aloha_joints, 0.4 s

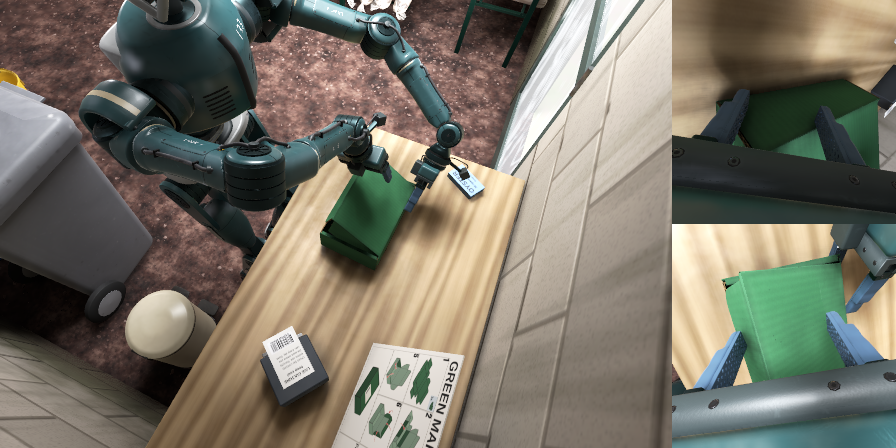R joints 108 6 -122 101 87 -44 7, 434 61 958, 22 25 -94, 97 -4 22, 85. L joints 73 23 -101 49 134 -61 4, 558 84 855, -11 -64 -76, -3 -76 64, 70. Torso joints 446. Base. Camera 586 -478 1783, -19 40 -90, 91 42 0
[1.275, 0.394, -1.760, 0.861, 2.336, -1.061, 0.062, 0.64, 1.881, 0.112, -2.125, 1.761, 1.524, -0.772, 0.122, 0.77, 0.446, 0.000, 0.000, 0.000]

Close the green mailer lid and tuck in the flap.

[1.277, 0.396, -1.761, 0.867, 2.336, -1.065, 0.064, 0.64, 1.836, 0.056, -2.215, 1.777, 1.277, -0.715, 0.341, 0.76, 0.444, 0.000, 0.000, 0.000]
